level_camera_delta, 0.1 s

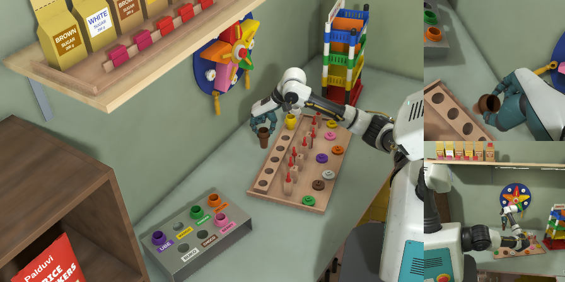R 68 1057 1282, 0 100 0, -99 0 16, 19, tips 15 22 124, 15 68 125, 6 45 63, -10 42 57, -22 41 51. Base. Camera 1250, -7 65 76, 99 10 0

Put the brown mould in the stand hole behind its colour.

R468496453499491500485t501513497i502487497m500500500r499501499l500501499 B500500500
